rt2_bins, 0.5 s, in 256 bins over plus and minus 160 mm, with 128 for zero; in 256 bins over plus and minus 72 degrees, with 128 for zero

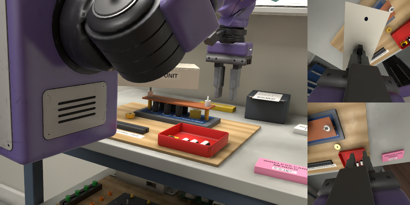R 506 -162 124, 0 0 -100, 11 -99 0, 25. L 563 82 177, 0 1 -100, -76 -65 -1, 13. Base. Camera -258 -519 288, 78 58 -23, 61 -79 5

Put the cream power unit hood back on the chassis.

0 128 128 128 128 128 128 186 136 85 122 127 128 79 254 128 128 128
